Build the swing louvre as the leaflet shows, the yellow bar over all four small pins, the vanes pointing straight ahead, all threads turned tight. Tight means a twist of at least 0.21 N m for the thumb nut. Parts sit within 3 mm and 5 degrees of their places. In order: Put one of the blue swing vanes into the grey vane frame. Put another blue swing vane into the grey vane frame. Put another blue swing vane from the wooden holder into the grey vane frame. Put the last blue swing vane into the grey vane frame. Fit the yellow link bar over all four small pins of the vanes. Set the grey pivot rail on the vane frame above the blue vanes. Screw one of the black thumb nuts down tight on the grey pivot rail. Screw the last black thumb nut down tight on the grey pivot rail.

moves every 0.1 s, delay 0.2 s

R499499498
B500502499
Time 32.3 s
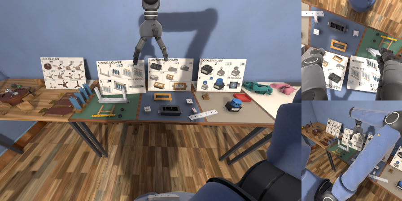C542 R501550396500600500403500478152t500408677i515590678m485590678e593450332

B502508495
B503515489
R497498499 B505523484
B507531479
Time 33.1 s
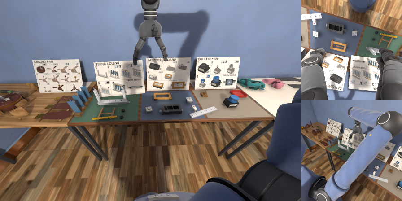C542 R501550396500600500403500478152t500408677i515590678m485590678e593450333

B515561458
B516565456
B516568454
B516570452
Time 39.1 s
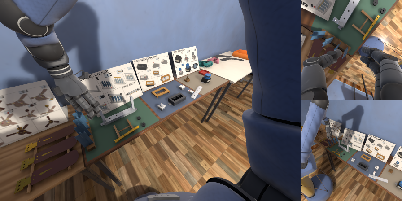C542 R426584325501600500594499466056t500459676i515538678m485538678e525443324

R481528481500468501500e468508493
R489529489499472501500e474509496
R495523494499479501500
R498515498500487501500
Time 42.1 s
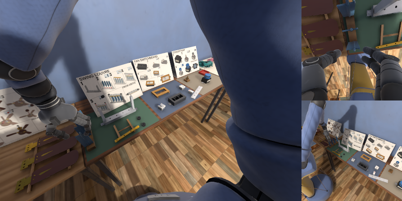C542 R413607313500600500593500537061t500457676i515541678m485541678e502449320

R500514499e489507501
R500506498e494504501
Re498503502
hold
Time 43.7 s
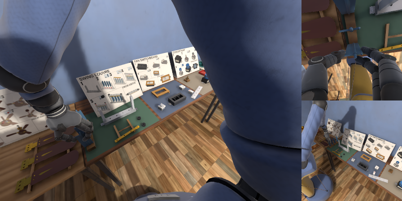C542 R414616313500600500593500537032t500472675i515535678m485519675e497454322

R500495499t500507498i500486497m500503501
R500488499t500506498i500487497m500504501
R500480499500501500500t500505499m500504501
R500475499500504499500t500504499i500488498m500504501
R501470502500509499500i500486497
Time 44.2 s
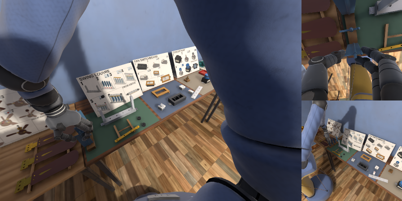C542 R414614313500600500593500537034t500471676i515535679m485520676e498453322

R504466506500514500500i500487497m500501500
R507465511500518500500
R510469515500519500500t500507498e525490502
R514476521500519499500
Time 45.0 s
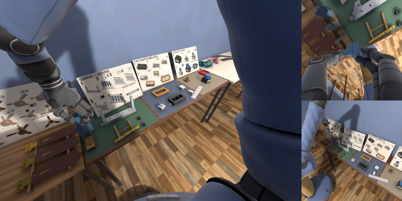C542 R420592323500600499600500497036t500469676i515533678m485523676e516445323

R525499540501519499500
R524500540501519500500
R525500541501519500500
R526500541500519499500e522507514
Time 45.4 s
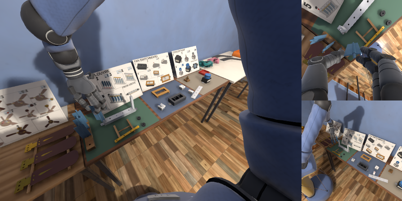C542 R430590339500600499595500470036t500469676i515533678m485523676e528446329

R524499540500518499500
R524499540501518499500
R525500540501519499500
R524502538501519500500
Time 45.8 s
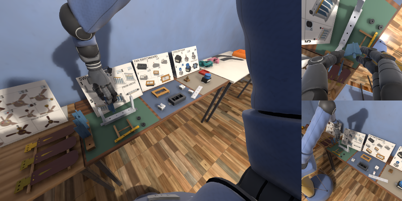C542 R441590357499600499583500445036t500469676i515533678m485523676e538449336

R523504538501519500500e516510513
R519510531501518500500e511513515
R514519523501519499500e512525526
R508527515501518499500e510534532
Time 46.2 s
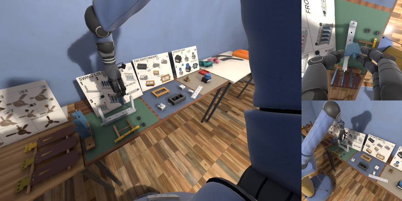C542 R451592375499600499565500424036t500469676i515533678m485523676e547453342

R504532507501516500500
R501528501501512500500
R499519498501508500500
R499510498500505500500
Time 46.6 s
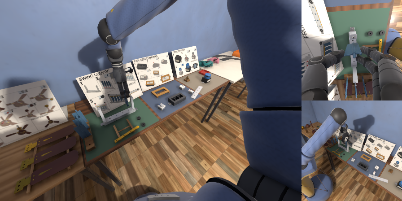C542 R456603382499600499543500410036t500469676i515533678m485523676e552465352

hold
hold
hold
hold
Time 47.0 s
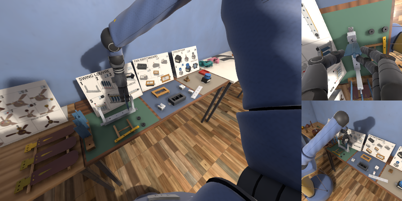C542 R456609382499600499535500406036t500469676i515533678m485523676e551469356

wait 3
R499499498
hold
R498499498
hold
hold
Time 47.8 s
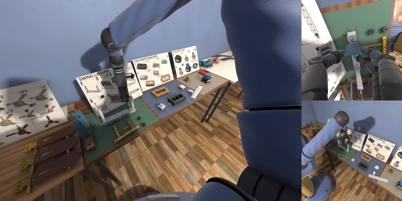C542 R456609382499600499535500406036t500469676i515533678m485523676e551469356

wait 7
R500498499
hold
hold
R499499499
hold
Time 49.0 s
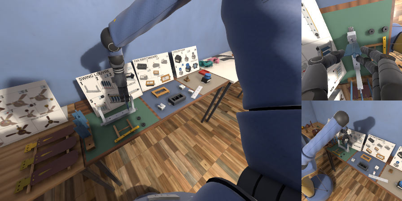C542 R456608382499600499535500406036t500469676i515533678m485523676e551469356

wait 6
R500500499
R500501500
R501501501
R501501501
R500502500
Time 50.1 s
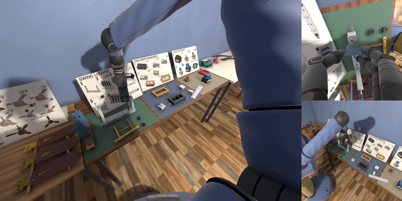C542 R456609383499600499535500406036t500469676i515533678m485523676e551469356

R499504499
R499504498
R499504498
R499504499
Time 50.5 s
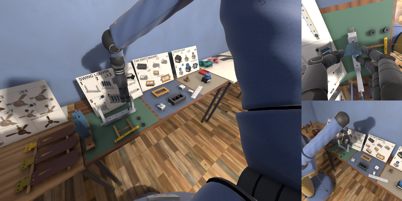C542 R456611383499600499535500406036t500469676i515533678m485523676e551470357

R500504499
hold
hold
hold
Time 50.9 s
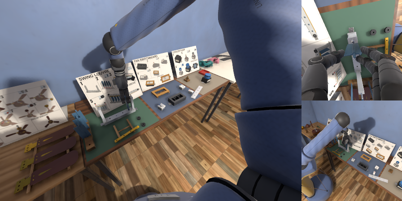C542 R456613383499600499535500406036t500469676i515533678m485523676e551471358

R499501498502499499500
R499505497502498499500
R499507497
R499507498e497504503
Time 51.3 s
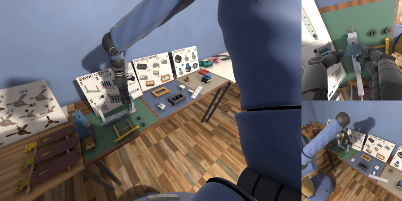C542 R456613383499600501536501407036t500469676i515533678m485523676e550471358

R499504499
hold
Ri500487497m500499500
hold
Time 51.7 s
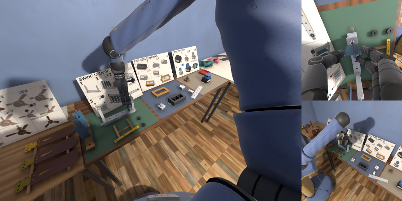C542 R456616382500600501537501407036t500470676i515533678m485523676e549472358

Rt500506499i500490498
Rt500502500i500497499
Rt500499500i500501500m500502500
Rt500498500i500502500m500503500
Rt500497500i500503500m500505500
Rt500496500i500504500m500505500
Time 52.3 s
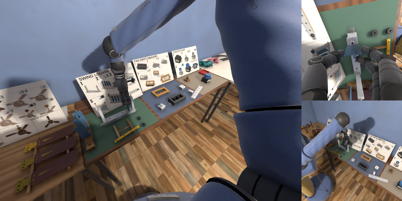C542 R456616382500600501537501407038t500468677i515535679m485523676e549472358

Rt500493500i500506500m500511501
Ri500502500m500510502
Rm500509502
hold
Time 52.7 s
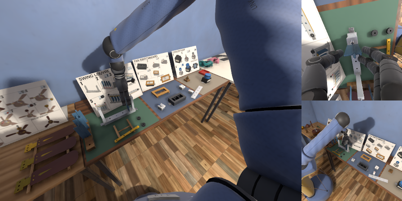C542 R456616382500600501537501407050t500463677i515539679m485532677e549472358

Rm500502500
hold
hold
R500489499t500497500i500502500m500504500
R500478499
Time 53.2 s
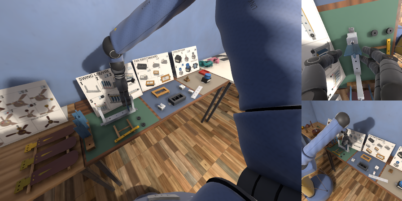C542 R456616382500600501537501407055t500460677i515539679m485538678e549472358

R499469498t500497500
R499466498500499500500e506483487
R498463498500493500500e503480484
R496463496500486500500e501479482
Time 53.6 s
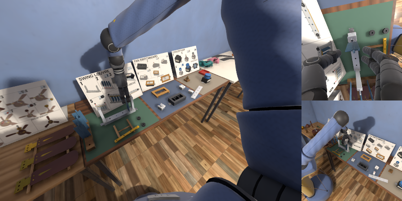C542 R456607382499600501537501407061t500457677i515541678m485541678e551468355

R492465491500482500500
R489469487500481500500
R485475483500480499500
R481482479500480499500
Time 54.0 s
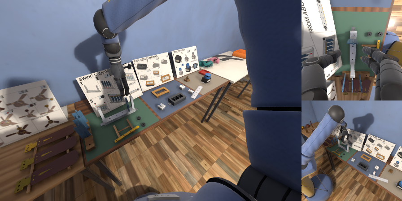C542 R454592380499600501555502417061t500457677i515541678m485542678e552459347

R477489474500481500500
R474494471500481500500e479492490
R471498468499481500500e474494490
R468501465499481500500
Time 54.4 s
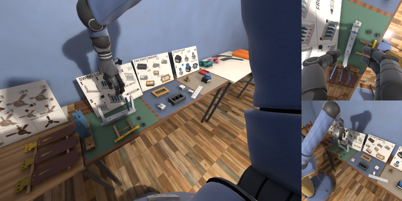C542 R446586371499600501577502436061t500457677i515541678m485542678e547453341

R468503464500481500500
R468503464500480500500
R469503464500480500500
R468502463500481500500e471498489
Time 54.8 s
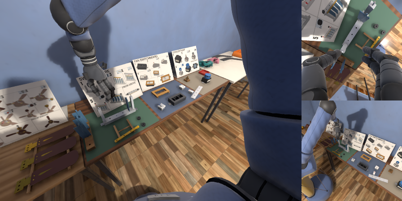C542 R433587357499600501592501460061t500457677i515541678m485542678e535450336

R468502464500481500500e470498487
R468503464499481500500e470499487
R469504465499481501500
R469505465500481501500
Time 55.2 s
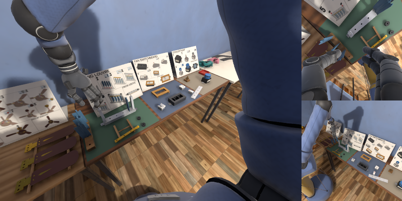C542 R420588342500600501599500488061t500457677i515541678m485542678e522449330

R473510469500480500500
R478516475500481500500
R485522483500483501500
R491524489500485501500
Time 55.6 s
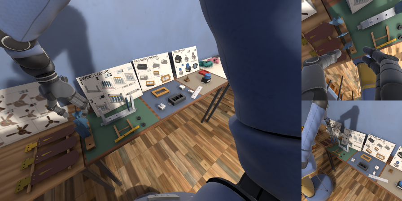C542 R408592329500600501599500517061t500457677i515541678m485542678e509449324

R497519494500489501500e488507501
R499513497500493500500e493505501
R501506499e497504502
Re500502503
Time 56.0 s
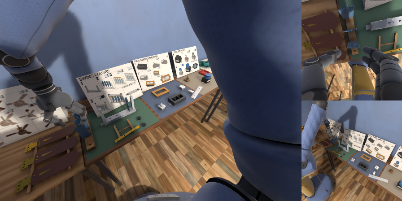C542 R405601325500600501593500536061t500457677i515541678m485542678e501452323

hold
hold
hold
hold
hold
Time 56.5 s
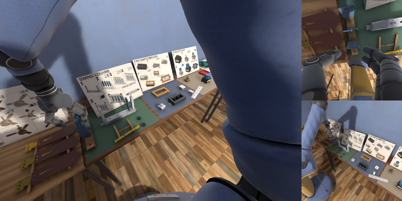C542 R405602325500600501593500537061t500457677i515541678m485542678e500453323

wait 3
R500508499
R500518498
R500526498499499500500
R500527499
R500522499
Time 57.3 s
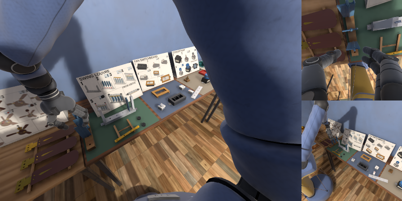C542 R405607325500600500593500537061t500457677i515541678m485542678e498455325

R500514499e493508504
Re496503501
R500501499
hold
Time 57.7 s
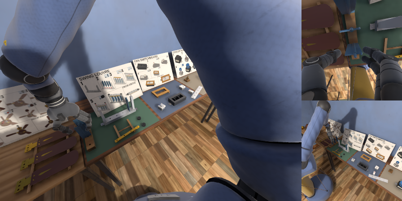C542 R405616325500600500593500538061t500457677i515541678m485542678e495460328

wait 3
Rt500508500i500491500m500491500
Rt500512500i500487500m500488500
Rt500512500m500488500
Rt500503499i500497499m500497499
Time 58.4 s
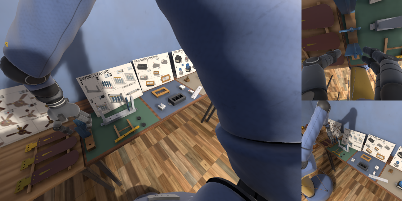C542 R405616325500600500593500538059t500458677i515539679m485540678e494460328

Rt500507498i500493498m500495499
Rt500513496i500487496m500492497
Rt500517495i500485496m500489497
hold
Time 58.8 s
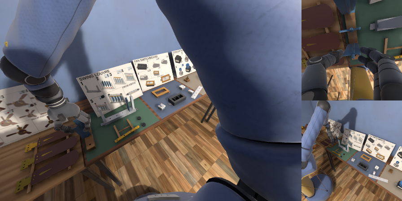C542 R405616325500600500593500538042t500467676i515532678m485530678e494460328

Rt500515496i500482495m500494499
Rt500512497i500482496m500497500
Rt500510497i500484496m500500501
R500495499t500509498i500485497m500502501
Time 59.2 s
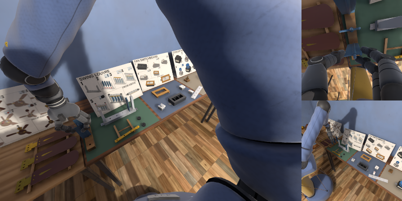C542 R405616325500600500593500538033t500471675i515534678m485520675e494460328

R500487499t500507498i500486497m500503501
R500479499500502500500t500506499i500487497m500503501
R500471499500505500500t500506499m500503501
R500462499500509500500t500505499
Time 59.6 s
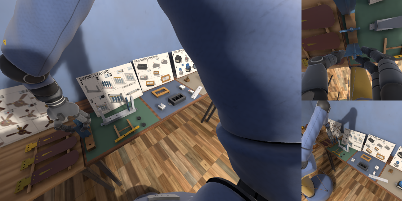C542 R405614325500600500593500538034t500470676i515534679m485520676e495459327

R500452499500514500500i500487497m500502500e521481490
R502446500500517500500e523480489
R504446503500519500500e524482491
R507452509500519499500m500501500
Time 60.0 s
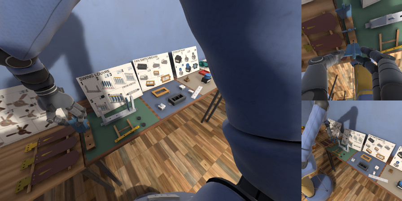C542 R405599325499600500597501525036t500469676i515533679m485523676e503452324

R512461515499519499500
R518470522499519500500
R524478530500520500500
R529487536500519499500t500507498i500487497m500499500
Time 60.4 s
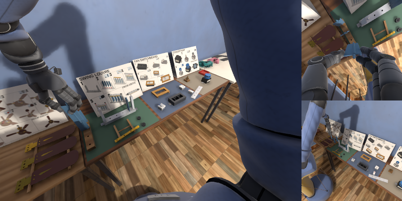C542 R408579329499600500600501498037t500469676i515533679m485524676e514445322

R532494540500518499500e527501513
R534498541500518499500e528502514
R535499542501518500500e528504515
R534500542501518500500e527506515
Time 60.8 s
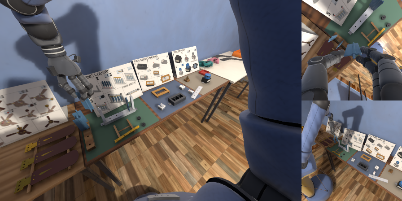C542 R420572344499600499595501470036t500469676i515533679m485523676e527445327

R534501541501519499500
R531506538500519499500
R527513533501519499500
R521522526501519499500
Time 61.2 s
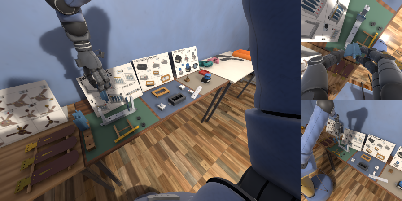C542 R435573362498600500584501445036t500469676i515533679m485523676e540447333

R516531520501519500500e507521523
R510541513501519500500e502525525
R505548505501519500500e497529528
R502550500500518500500e494531528
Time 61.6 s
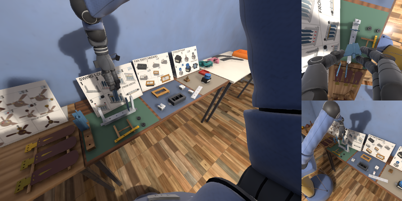C542 R445582374499600500565501424036t500469676i515533679m485523676e546454342

R500546499500516500500e493530525
R499536499501512500500
R499523498501508500500
R500511498501504500500
